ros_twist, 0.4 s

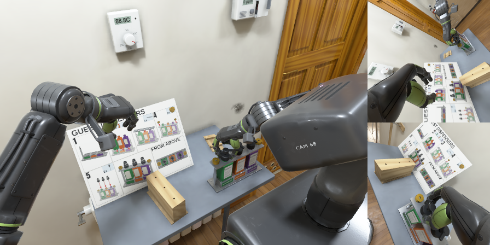R 403 -111 1047, -1 1 -100, 85 53 0, 24, tips 13 28 123, 24 67 125, 7 66 124, -10 40 59, -21 40 53. L 442 222 1268, 43 1 -90, -30 94 -14, 31, tips 15 -24 124, 24 -70 125, 6 -70 125, -10 -40 66, -21 -39 60. Base. Camera -63 295 1625, 73 -37 -58, -48 -87 -4

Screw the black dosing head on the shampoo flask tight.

right_twist: {linear: {x: 0.003, y: 0.001, z: 0.001}, angular: {x: -0.01, y: -0.02, z: -1.21}}
right_gripper: {position: 0.009}
right_thumb: {thumb_x: 0.003, thumb_y: 0.000, thumb_z: 0.002}
right_index: {index_x: 0.000, index_y: 0.000, index_z: 0.000}
right_middle: {middle_x: 0.000, middle_y: 0.000, middle_z: 0.000}
right_ring: {ring_x: 0.000, ring_y: 0.000, ring_z: 0.000}
right_little: {little_x: -0.001, little_y: 0.002, little_z: -0.003}
left_twist: {linear: {x: 0.000, y: 0.000, z: 0.000}, angular: {x: 0.00, y: 0.00, z: 0.00}}
left_gripper: {position: 0.032}
left_thumb: {thumb_x: 0.000, thumb_y: 0.000, thumb_z: 0.000}
left_index: {index_x: 0.000, index_y: 0.000, index_z: 0.000}
left_middle: {middle_x: 0.000, middle_y: 0.000, middle_z: 0.000}
left_ring: {ring_x: 0.000, ring_y: 0.000, ring_z: 0.000}
left_little: {little_x: 0.000, little_y: 0.000, little_z: 0.000}
cmd_vel: {linear: {x: 0.000, y: 0.000}, angular: {z: 0.000}}
